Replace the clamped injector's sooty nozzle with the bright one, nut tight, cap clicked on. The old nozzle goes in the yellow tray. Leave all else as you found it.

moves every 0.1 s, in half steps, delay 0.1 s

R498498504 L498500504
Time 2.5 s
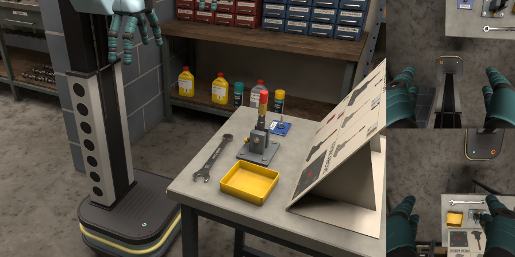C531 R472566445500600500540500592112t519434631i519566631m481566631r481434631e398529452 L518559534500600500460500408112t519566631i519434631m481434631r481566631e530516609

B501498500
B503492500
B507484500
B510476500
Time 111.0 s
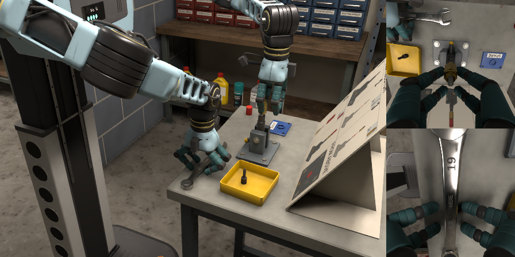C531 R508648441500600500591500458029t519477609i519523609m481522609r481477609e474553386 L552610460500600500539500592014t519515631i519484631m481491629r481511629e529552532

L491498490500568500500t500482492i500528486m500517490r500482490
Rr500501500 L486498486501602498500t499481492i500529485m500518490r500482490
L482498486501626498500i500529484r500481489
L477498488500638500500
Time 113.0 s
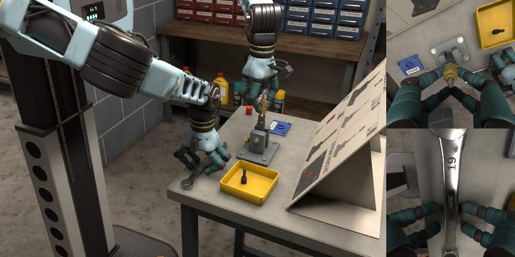C531 R508648441500600500591500458029t519477609i519522609m481523609r481477609e474553386 L545610465500600500418500442013t518514631i519485631m481495627r481507628e529544539

L521500502500644500500i499518492
L521500496500646500500
L521500491500642500500t501489496i499516493m500507497r500493497
L515500489500626500500i499516494
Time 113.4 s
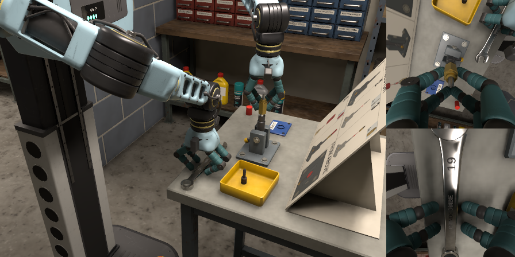C531 R508648441500600500591500458029t519477609i519522609m481523609r481477609e474553386 L548610466499600500403499523013t518515631i519485631m481495628r481507628e529543539

L511500489498604499500t500490496i499516494
L506498491498566499500i499515494m500506497r500494497
Li499516493
L499498497501510498500i499516493
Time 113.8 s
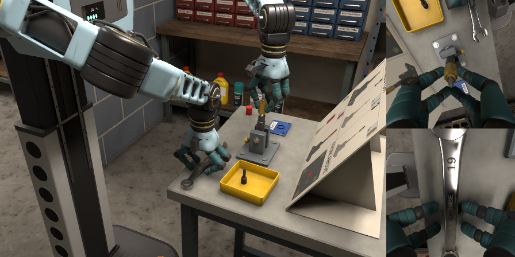C531 R508648441500600500591500458029t519477609i519522609m481523609r481477609e474553386 L551610465499600500436500577014t519515631i519485631m481495628r481507628e530542537

Li499516493r500493497
Lt500489496i499516493m500507496
Li499517493
Lt500494498i499509497m500504498r500496498
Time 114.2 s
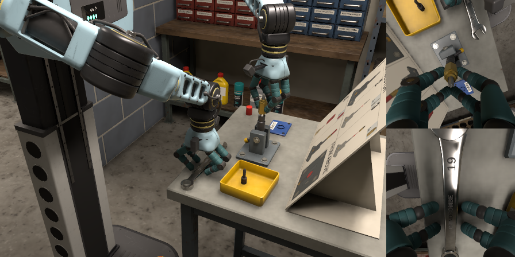C531 R508648441500600500591500458029t519477609i519522609m481523609r481477609e474553386 L551610464500600500439500580016t518516631i519484631m481494628r481508628e530542537

Lt499500500i500499500m500500501r500500499
Lt500502500i500498500m500498500r500502500
Lt500504500i500496500m500496500r500504500
Ri500501500 Lt500506500i500494500m500490501r500508501
Lt500506500m500488502r500510502
L495500502500480500500t500502500i500497500m500489502r500509502
L489500506500444500500r500507502
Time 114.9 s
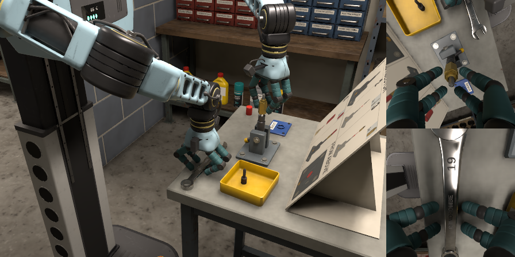C531 R508648441500600500591500458030t519477609i519523609m481523609r481477609e474553386 L551610464500600500439500579027t518522631i519479631m481485629r481516629e530542537

Ri500499500 L485498511500406500500m500495501
L480498511500378500500e497500512
L477498508500364500500
L475500503500358500500
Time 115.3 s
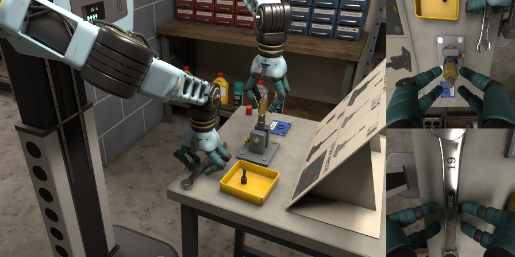C531 R508648441500600500591500458029t519477609i519522609m481523609r481477609e474553386 L549610466500600500407500537027t519521631i519478631m481479631r481521631e529543539

L475500498500356500500
L474500494500356500500r500501500
L476498490500356500500
L478498485500356500500
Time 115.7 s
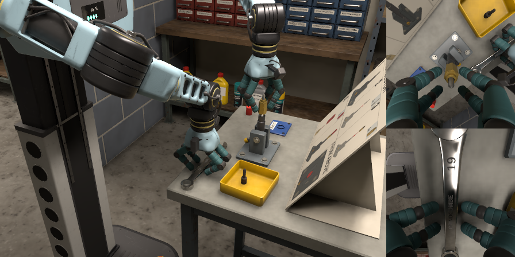C531 R508648441500600500591500458029t519477609i519522609m481523609r481477609e474553386 L545610466500600500411500455027t519521631i519478631m481479631r481521631e529544540

L483498482500356500500
L487498478500356500500
L490498477500356500500e503508476
L495500476500356500500e503506476
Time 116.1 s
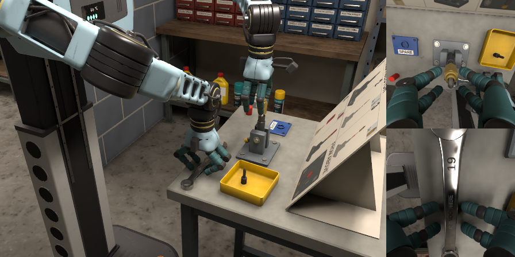C531 R508648441500600500591500458029t519477609i519522609m481523609r481477609e474553386 L543610463500600500474500403027t519521631i519478631m481479631r481522631e529546538

L501498477500356500500
L506500479500356500500
L510498480500356500500
L513500484500356500500
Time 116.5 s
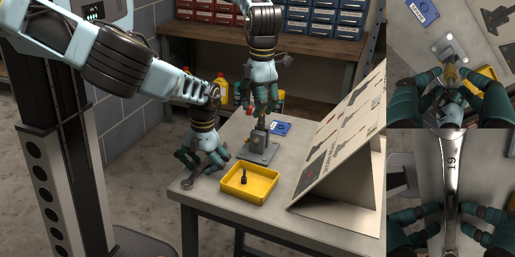C531 R508648441500600500591500458029t519477609i519522609m481523609r481477609e474553386 L544610459500600500555500416027t519521631i519478631m481479631r481522631e529547534

L516498487500356500500
L518498492500356500500
L521498496500356500500
L522500500501356498500
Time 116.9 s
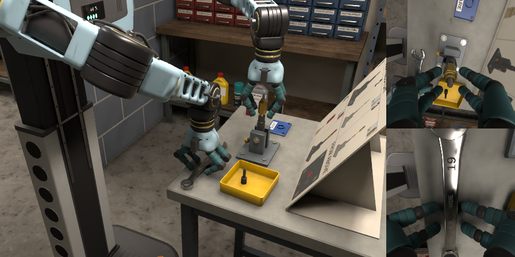C531 R508648441500600500591500458029t519477609i519522609m481523609r481477609e474553386 L547610457500600500599500486027t519521631i519478631m481479631r481522631e529550531

L519498506501356498500
L517500511500356500500
L514498514500366500500
L512500513500384500500
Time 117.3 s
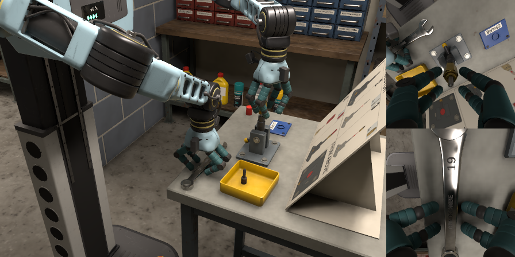C531 R508648441500600500591500458029t519477609i519522609m481523609r481477609e474553386 L551610458500600500576500564027t519521631i519478631m481479631r481522631e529552531

L504498510500416500500
L501500507500452500500e501498503
hold
L497498501
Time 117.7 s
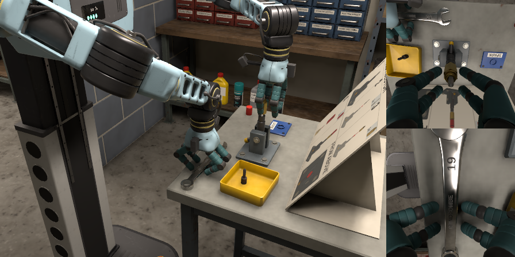C531 R508648441500600500591500458029t519477609i519522609m481523609r481477609e474553386 L552610460500600500539500592027t519521631i519478631m481479631r481522631e528553532

hold
hold
L497500501500490500500t500495500i500505500m500504500r500495500
L499500502500482500500
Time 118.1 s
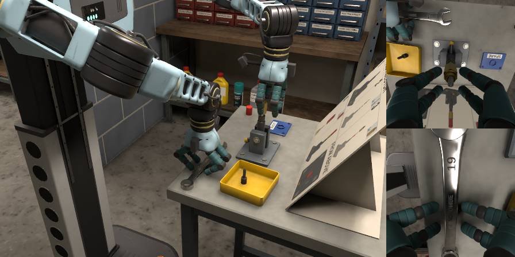C531 R508648441500600500591500458029t519477609i519522609m481523609r481477609e474553386 L552610460500600500538500592027t519521631i519478631m481479631r481522631e528552532

L499498502501482498500t500495500i500505500m500504500
Lt500495500i500505500m500504500r500495500
Li500504500m500504500r500496500
Lt500499500i500501500m500502500r500499500
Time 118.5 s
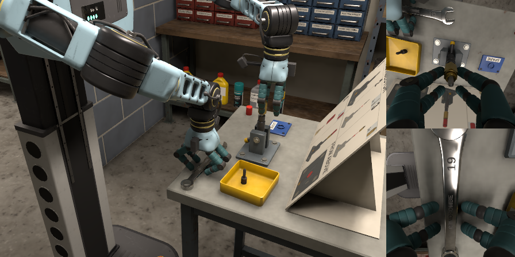C531 R508648441500600500591500458029t519477609i519522609m481523609r481477609e474553386 L552610460500600500530500595016t518516632i519483631m481483631r481516631e528553533

Lt500490496i500515494m500512495r500488495
L496500498500506500500t500482491i500527486m500523488r500476487
L494500493500534500500t500480490i500529484m500525486r500475486
L491498490500568500500t500481491i500528486m500516491r500483491
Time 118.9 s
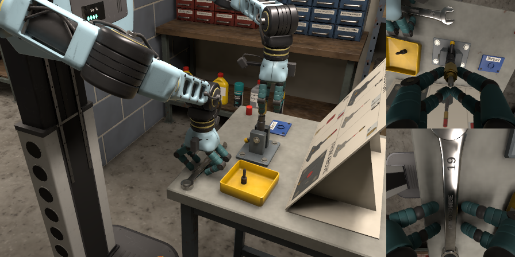C531 R508648441500600500591500458029t519477609i519522609m481523609r481477609e474553386 L552610460500600500532500595013t518514631i519485631m481494627r481505627e528553533

L487498484500606500500t500485494i500523489m500511495r500489495
Rt500501500 L483498484500628500500i500524489m500512495r500488495
L477498487500642500500r500488494
L476498490500646500500i500523489m500511494r500489494
